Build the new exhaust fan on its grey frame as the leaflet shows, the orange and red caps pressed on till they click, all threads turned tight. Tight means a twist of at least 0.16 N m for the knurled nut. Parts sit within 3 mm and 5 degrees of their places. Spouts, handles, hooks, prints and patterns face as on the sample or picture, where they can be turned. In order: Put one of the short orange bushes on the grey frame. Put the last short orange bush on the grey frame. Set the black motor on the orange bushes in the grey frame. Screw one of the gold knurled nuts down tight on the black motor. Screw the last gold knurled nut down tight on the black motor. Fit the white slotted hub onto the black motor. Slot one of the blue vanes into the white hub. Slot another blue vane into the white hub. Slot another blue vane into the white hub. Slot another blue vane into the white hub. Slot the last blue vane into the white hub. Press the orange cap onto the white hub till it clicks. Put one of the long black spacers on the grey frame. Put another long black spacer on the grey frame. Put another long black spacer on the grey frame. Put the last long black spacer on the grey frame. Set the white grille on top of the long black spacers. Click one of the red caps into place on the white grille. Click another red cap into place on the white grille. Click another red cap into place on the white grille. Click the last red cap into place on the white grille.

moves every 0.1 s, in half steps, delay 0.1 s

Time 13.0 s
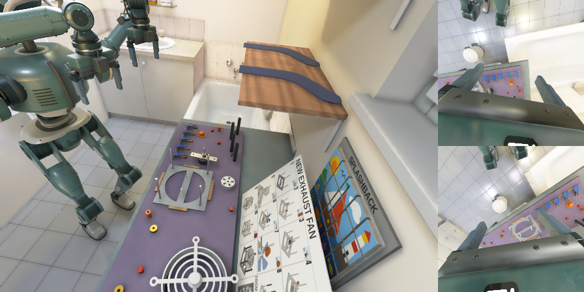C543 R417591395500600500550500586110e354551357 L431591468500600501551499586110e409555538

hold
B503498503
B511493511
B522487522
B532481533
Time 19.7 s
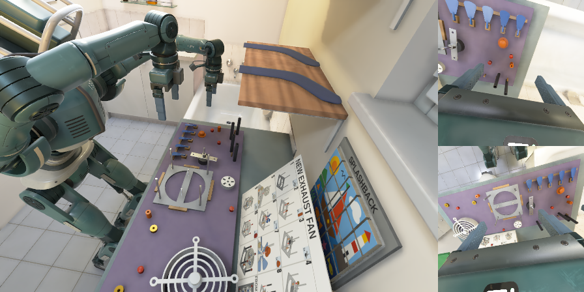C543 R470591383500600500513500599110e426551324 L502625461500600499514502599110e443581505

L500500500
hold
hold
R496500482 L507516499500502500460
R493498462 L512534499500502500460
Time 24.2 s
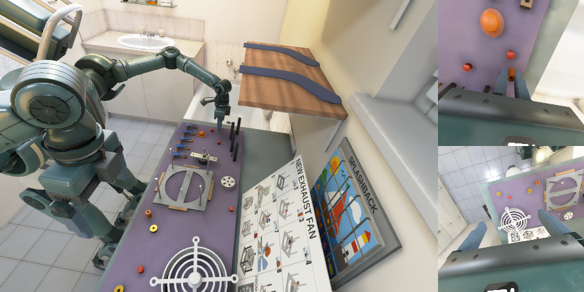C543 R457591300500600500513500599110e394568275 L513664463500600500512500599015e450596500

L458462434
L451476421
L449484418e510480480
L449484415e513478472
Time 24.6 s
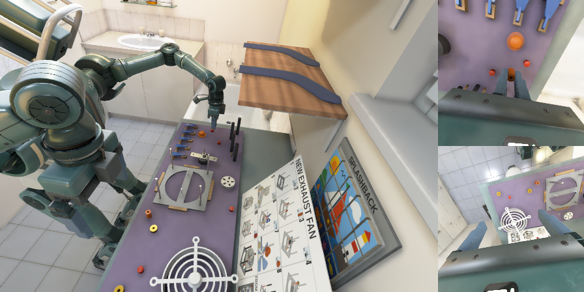C543 R457591300500600500513500599110e394568275 L505656449500600500512500599015e451592498

L454486414
L457486412
L461490411
L466492410
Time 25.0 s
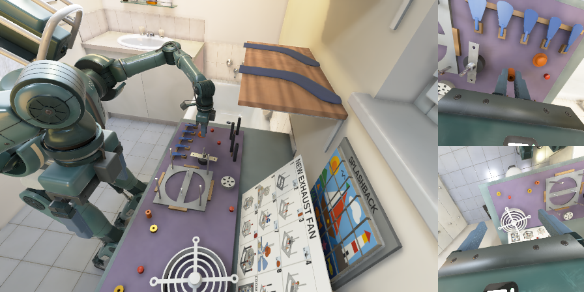C543 R457591300500600500513500599110e394568275 L495652429500600500512500599015e455588490

L470494407e526488432
L476496404e523488426
L479498402e521494420
L483502404e517500418
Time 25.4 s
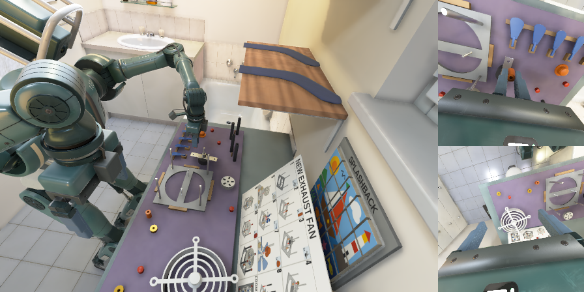C543 R457591300500600500513500599110e394568275 L489651408499600500512500599015e460585475

L486502407e513502419
L486502414e508504423
L490512442e505510445
L494520469e503512472
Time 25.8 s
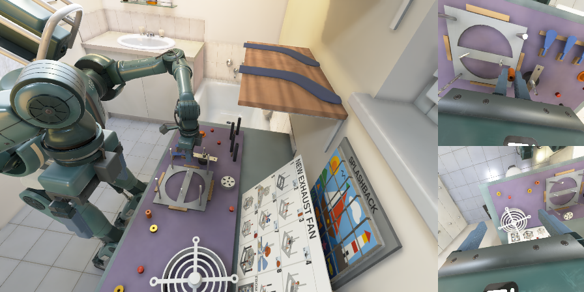C543 R457591300500600500513500599110e394568275 L485651386499600500512500599015e464586455

L499514488e501506492
hold
hold
L500500500
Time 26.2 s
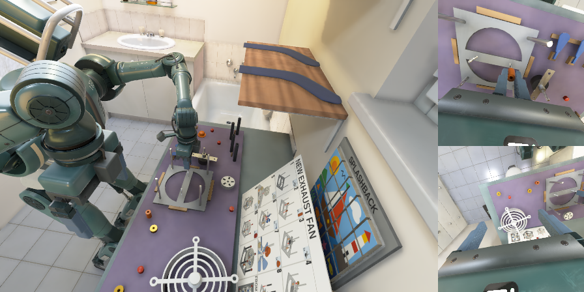C543 R457591300500600500513500599110e394568275 L485654383500600500512500599015e464587453

hold
L500502500
L500504500
L503506500
L503506500
L500508500
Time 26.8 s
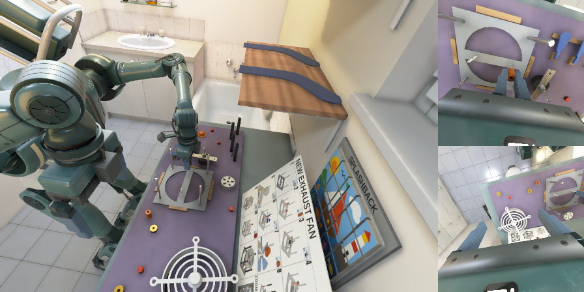C543 R457591300500600500513500599110e394568275 L485655383500600500512500599015e464587453

L500510500
L500510500
L500508500
hold
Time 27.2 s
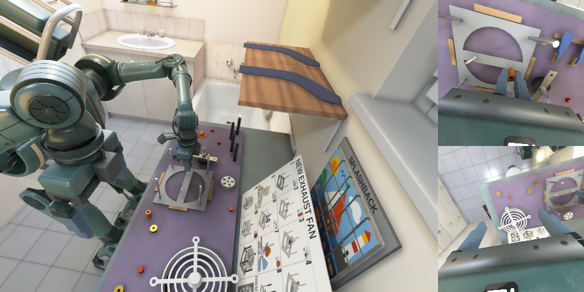C543 R457591300500600500513500599110e394568275 L485657383500600500512500599015e464588453

hold
L500500500
hold
L500504500
L500520500
L500536500
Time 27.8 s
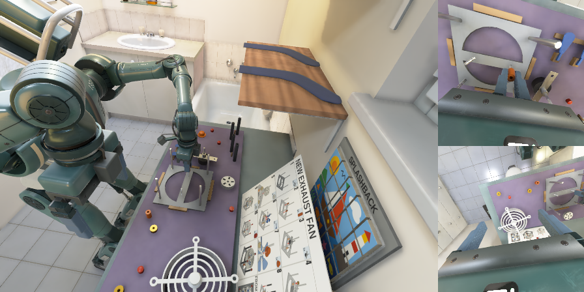C543 R457591300500600500513500599110e394568275 L485658383500600500512500599015e464589453

L500538500
L500532500499500498511
L500518500
L500506500500500500500
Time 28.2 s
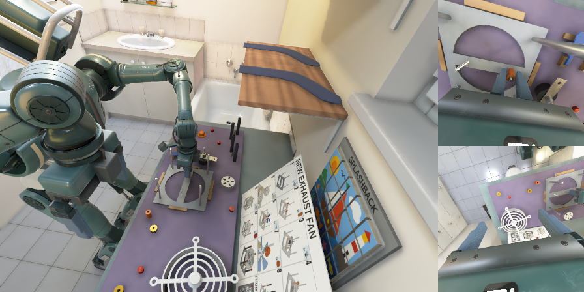C543 R457591300500600500513500599110e394568275 L485666383500600500512500599026e465593452

L500500500
hold
hold
R500516513500500500460 L500480500
R500538526500500500460 L501458502
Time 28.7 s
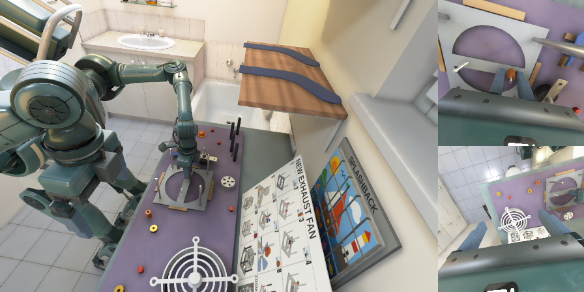C543 R457591300500600500513500599110e394568275 L485666383500600500512500599026e465593452

R498562542500500500460 L504442515
R497578555500500500460e502514493 L510436533
R498586562500500500460e508512497 L519442556
R498588565500500500460e514512499 L524450580
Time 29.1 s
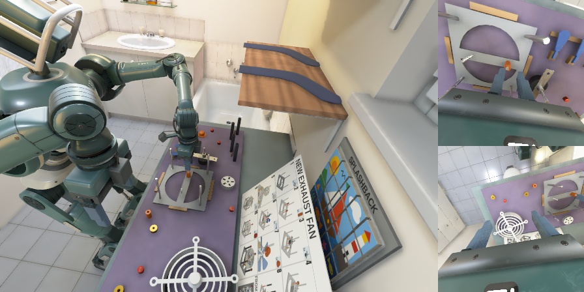C543 R457604308500600500513500599080e394571274 L486654387500600500512500599026e464588457

R496588564502500499462e521514501 L527456590
R496588564e526510505 L528456592503500500500
R498588562 L528456592
R497588561 L527458590
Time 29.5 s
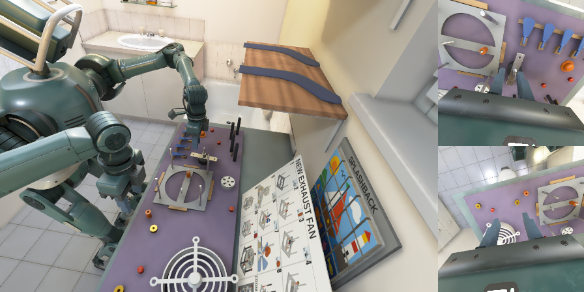C543 R457624323500600500513500599044e399574274 L492643406500600500512500599026e461583473

R497588555 L527458590e473486559
R497588548 L529456589e472486555
R497580532 L528456588e472490549
R498570520 L527460583
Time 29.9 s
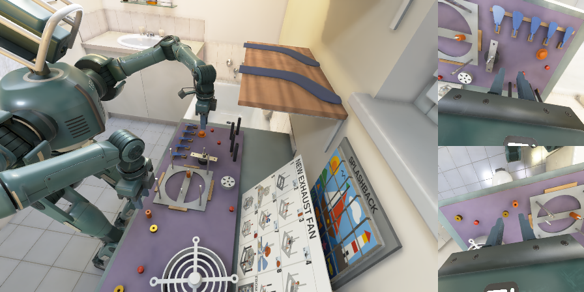C543 R456644335500600500513500599033e409577278 L497634426500600500512500599026e455580486

R499560508500498500500 L518482562
R500546503e514510505 L511504534
R500526500 L505510516
hold
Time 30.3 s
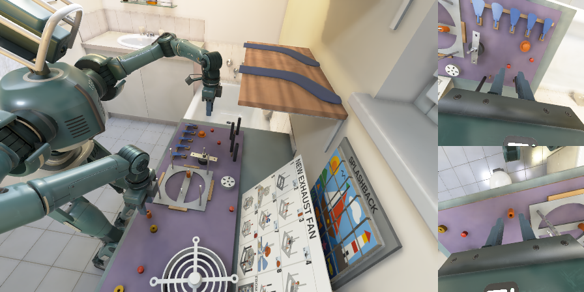C543 R456657338500600500513500599033e414580279 L501629440500600500512500599026e451580493

hold
hold
R502514499
R502530499499502498500
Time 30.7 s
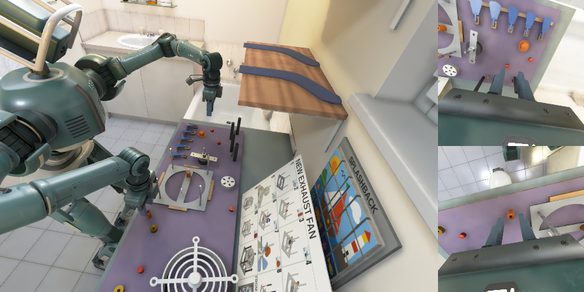C543 R456658338500600500512500599033e414580280 L501630440500600500512500599026e451581494

R502536499
R500530500500500500467
R500520500
R500510500
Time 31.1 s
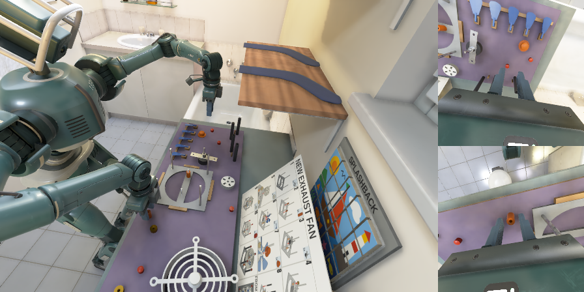C543 R456665338501600500513500599033e416583280 L501630440500600500512500599026e451581494

hold
hold
hold
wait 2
R500482500
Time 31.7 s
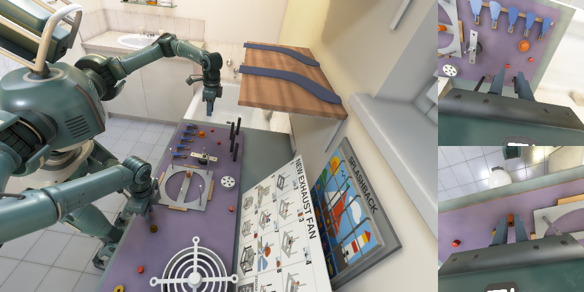C543 R456666338501600500513500599015e417584280 L501630440500600500512500599026e451581494

R502460499
R502438499
R504426502e484466502
R515424513
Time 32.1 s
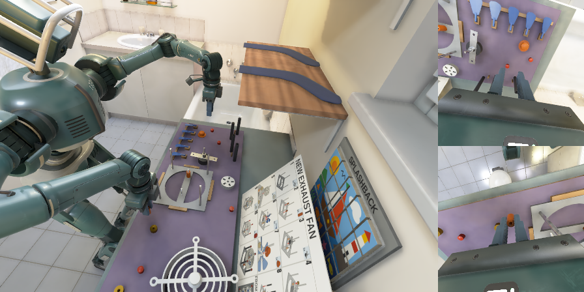C543 R457658338501600500513500599015e414581279 L501630440500600500512500599026e451581494

R531432527
R552456543
R569482556
R578498564e568492571
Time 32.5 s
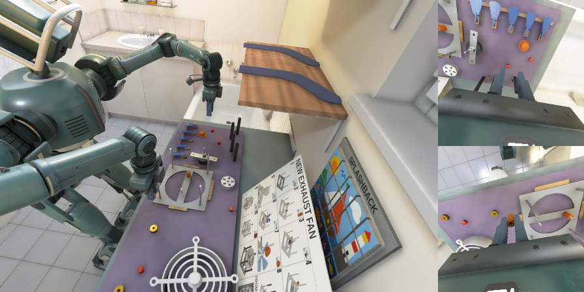C543 R463644343501600500513500599015e418574285 L501630440500600500512500599026e451580494

R574508562e562498570
R557522550
R537532532
R519538515
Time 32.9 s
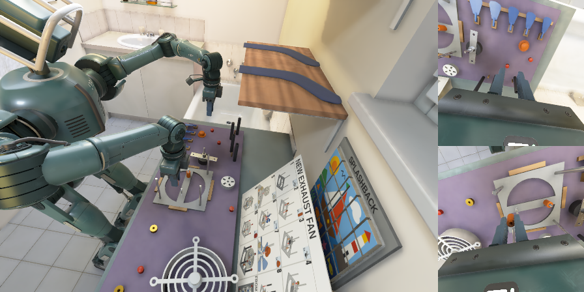C543 R478645357500600500513500599015e432574300 L501630440500600500512500599026e451580494

R506536505
R501522502
hold
hold
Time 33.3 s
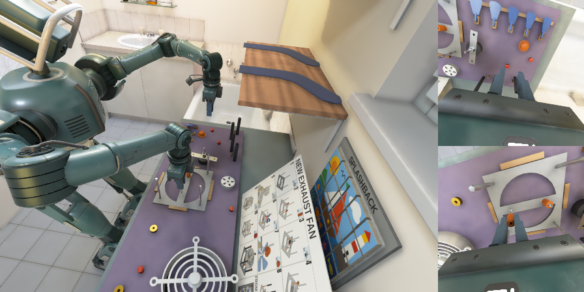C543 R481652359500600500513500599015e435578302 L501630440500600500512500599026e451580494

hold
R502502499
R502506499
R502510499
R500510500
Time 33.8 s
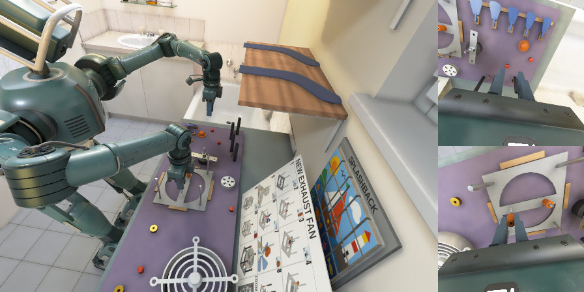C543 R481653359500600500513500599015e435578302 L501630440500600500512500599026e451580494

R500510500
R500510500
R500508500
R500504500
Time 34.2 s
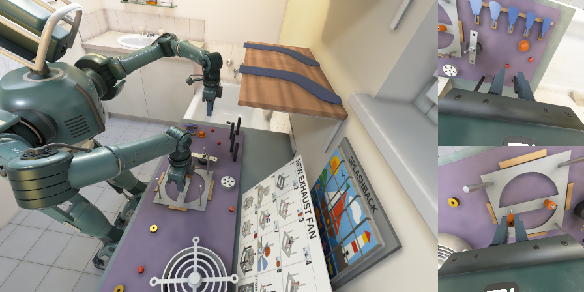C543 R481655359500600500513500599015e435580302 L501630440500600500512500599026e451580494

hold
hold
R500518500
R500538500
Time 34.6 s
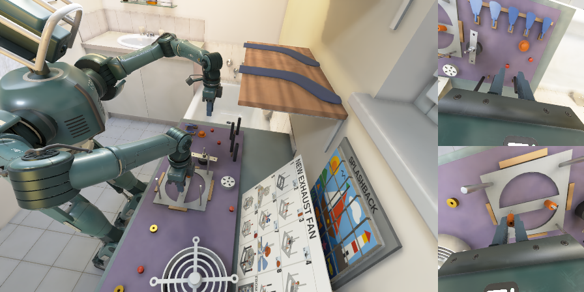C543 R481656359501600500513500599015e435580302 L501630440500600500512500599026e451580494

R500542500
R500532500500500500511
R498518501
hold
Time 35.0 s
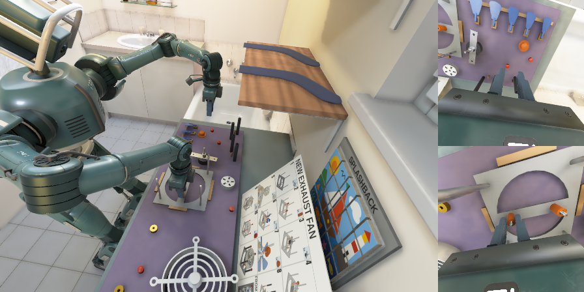C543 R481664359500600500513500599024e437584303 L501630440500600500512500599026e451580494

hold
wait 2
R502478499e496484501 L498508481500500500513
R499456496e488470497 L496516460
R492442483e478472482 L492528435500498500500
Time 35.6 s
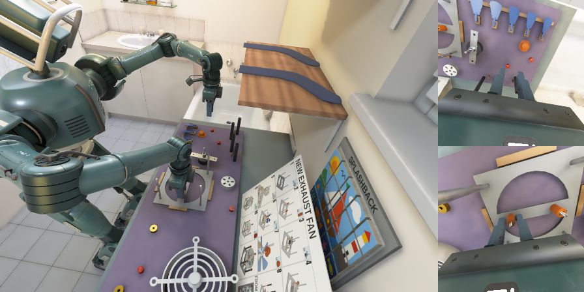C543 R481662359500600500513500599026e437583303 L501631439500600500512500599029e451580493

R486436465e467472467 L492538415
R478442439 L491542403
R468456416 L490542406498498501500
R463460410 L490546419
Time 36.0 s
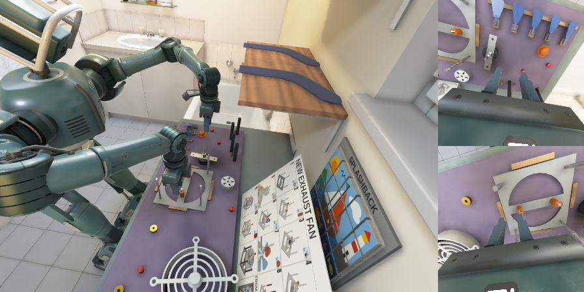C543 R478649351501600500513500599026e429576296 L500638421500600501511499599039e457582481

R463460407 L491552436
R463460407e425498442 L495550464
R463460407e424502448 L499544486
R463460410e426508454 L500526497
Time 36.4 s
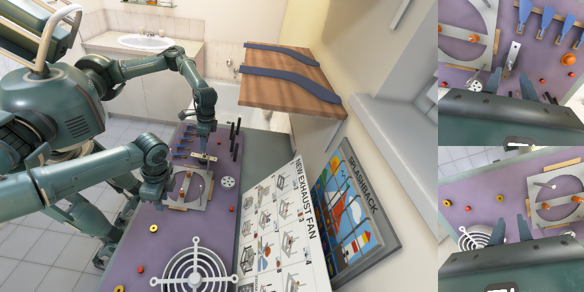C543 R470640330501600500513500599026e413576281 L498649407499600500510500599039e462587471

R463460407e427514458
R464460409e430516466
R466464415
R476484437
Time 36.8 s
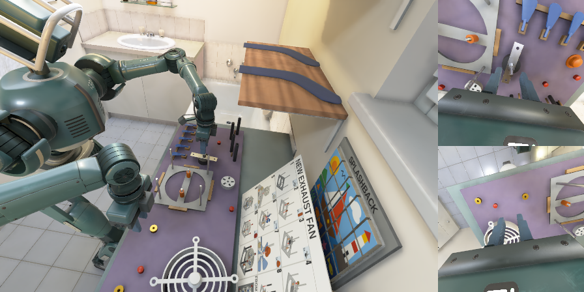C543 R461631310501600500513500599026e396579271 L498652407500600500511500599039e462588470

R486504463
R494508482
hold
hold
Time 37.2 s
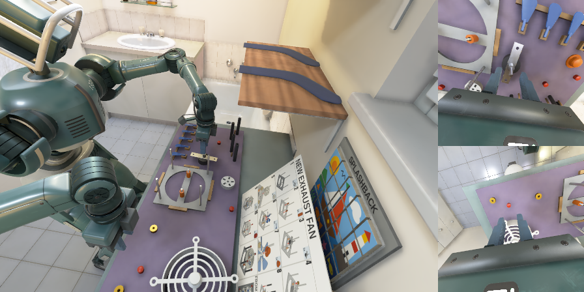C543 R457630300501600500513500599026e389583268 L498652407499600500511500599039e462588471

L500512500
R502500499501500502500 L500524500
L500530500e502508499
R501500502500500500500 L500532500e502508499
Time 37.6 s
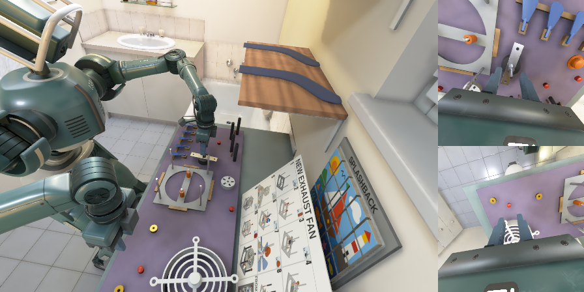C543 R457630300500600500513500599026e390583268 L498655407499600500511500599039e463590471

L500528500
L500526500499500498461
L500516500
L500508500
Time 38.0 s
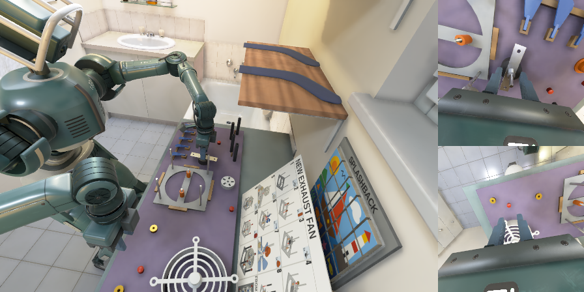C543 R458630300500600500513500599026e390583268 L498661407500600500511500599033e463592470

hold
hold
R500500500 L500482500
L500460497500496500500
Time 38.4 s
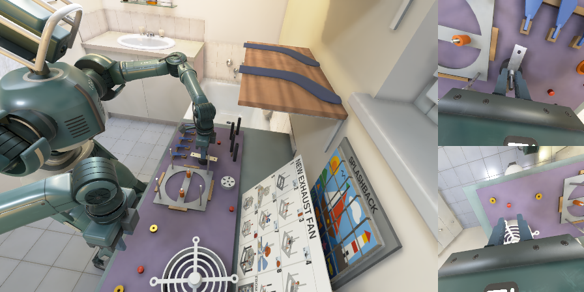C543 R458630300500600500513500599026e390583268 L498662407500600500510500599016e463592470

L496438488500482500500
L489430476500466500500
L483450462500448500500
L480478452500436500500e501476459
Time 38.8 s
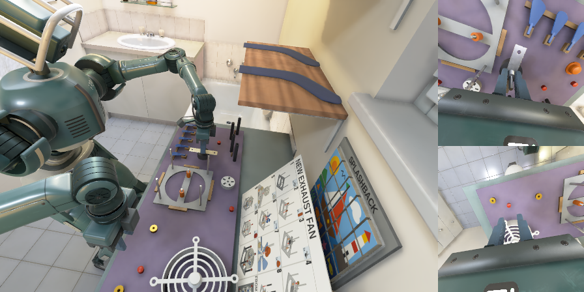C543 R458630300500600500513500599026e390583268 L497651404500600500497500600016e462587469

L477492447500430500500
L477494447500428500500
L477496447500428500500
L477496447500428500500
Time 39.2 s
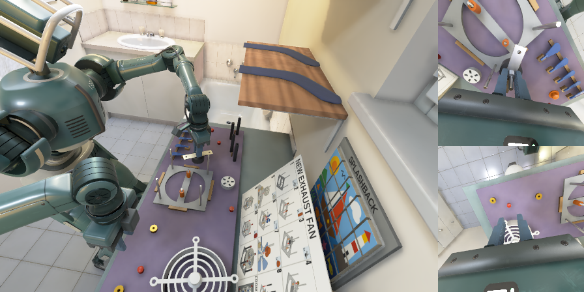C543 R458630300500600500513500599026e390583268 L492647392500600500442500581016e463582457

L477496447500428500500
L477496447499426498500
L478496449499428498500e492482453
L478500452500432500500
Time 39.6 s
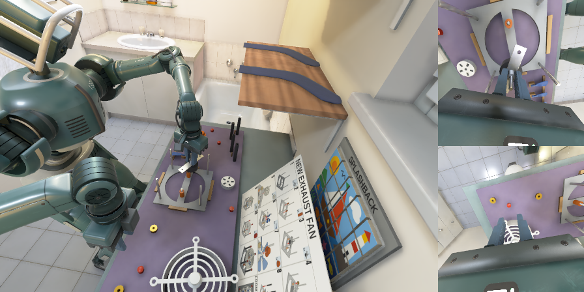C543 R458630300500600500513500599026e390583268 L488647381500600500410500545016e462581449

L482514461500446500500
L488530474500464500500
L495538486500480500500
L499536496
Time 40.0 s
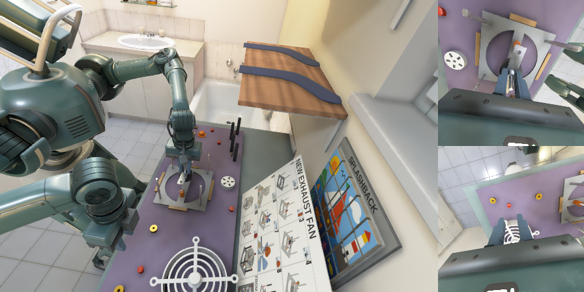C543 R458630300500600500513500599026e390583268 L484651372500600500400500503016e461581440

L499522498
L498504501500500500500
hold
hold
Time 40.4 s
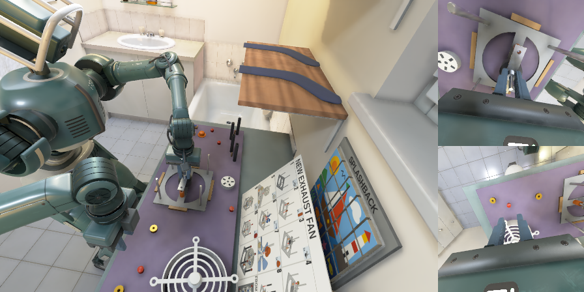C543 R458630300500600500513500599026e390583268 L484655372500600500400500502016e461583440

hold
L502502499
L503506498
L502508499
L500508500
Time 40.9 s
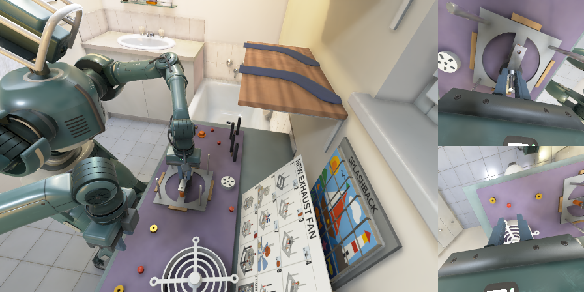C543 R458630300500600500513500599026e390583268 L484656371500600500400500502016e461583439

L499510498
L499510498
L500508500
L500508500500500500510
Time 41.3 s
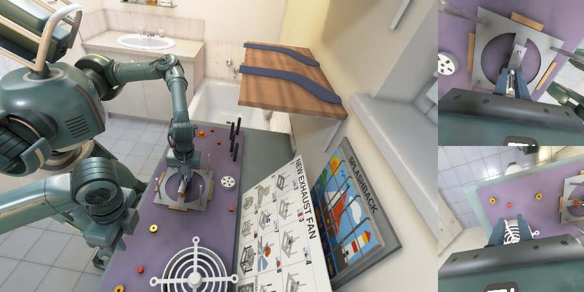C543 R458630300500600500513500599026e390583268 L484658371500600500400500502016e462584439

hold
L500502500
hold
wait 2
R503510513500500500513 L500480500
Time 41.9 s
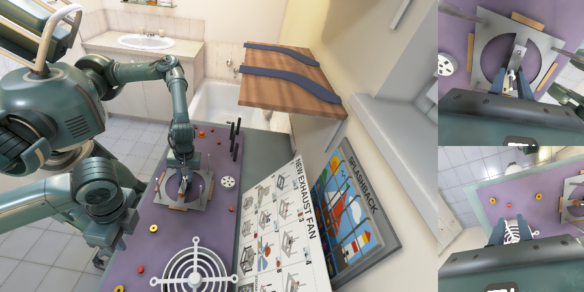C543 R458630300500600500513500599026e390583268 L484659371500600500400500502026e462585439

R505522529 L501458502
R508534547 L501436502
R514546563 L502424509
R515552572e549488520 L511436540
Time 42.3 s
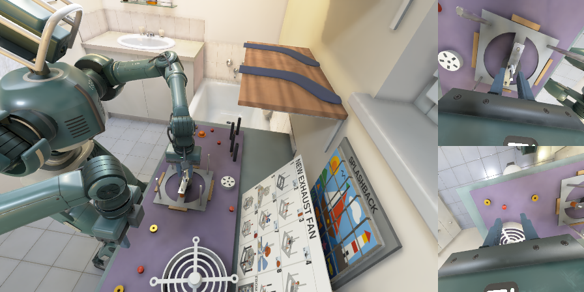C543 R459635306500600500513500599039e393582269 L484651371500600500400500502026e461581440

R514556573e552488525 L521454572
R512558564 L527470593e495474582
R510560548 L526476599
R506562531 L525476597502500499500
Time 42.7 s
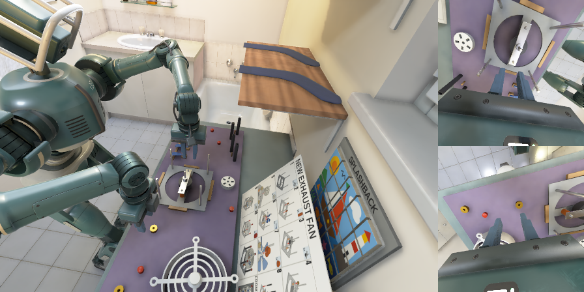C543 R462647321500600500513500599039e405580274 L488640385500600499400500502026e460574453

R502560519 L526476599
R501550507499500498500 L527476600
R500536503 L527476600
R500520500 L527476600
